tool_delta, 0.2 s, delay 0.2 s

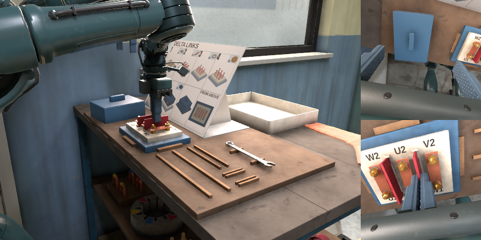R -69 269 852, 0 100 0, 53 0 -85, 3. L -190 90 1097, 0 100 0, 53 0 -85, 110. Base. Camera 355, 0 31 95, 100 0 0

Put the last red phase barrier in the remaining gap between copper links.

R500500510500500500497 B500500500
